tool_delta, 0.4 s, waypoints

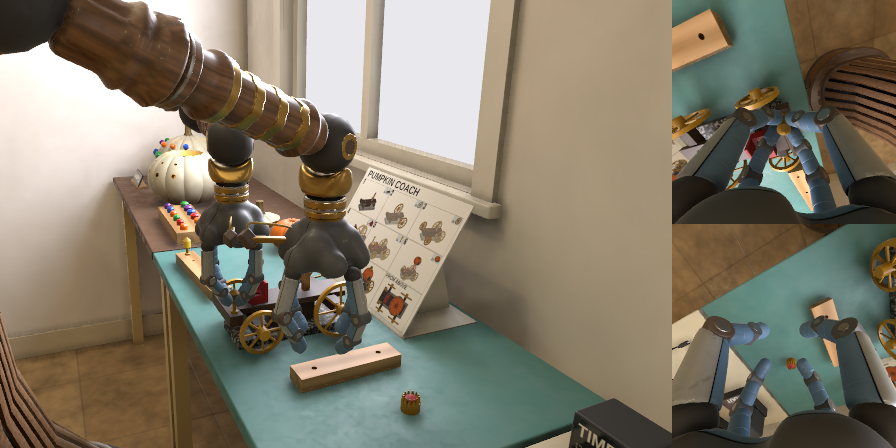R -10 397 759, 0 100 0, 70 0 72, 65, tips 0 -42 179, 43 0 179, 0 43 179, -43 0 179. L -175 430 956, 0 100 -1, -59 0 -81, 15, tips 0 16 178, 16 0 179, 1 -19 179, -19 0 179. Base. Camera 546, 1 29 96, 100 -3 0

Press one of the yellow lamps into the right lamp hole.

R500500500500500500499t500500499i500500500m501500499r500500500 L487492472500500500514t500508501i510500500m499492499r493500500 B500500500
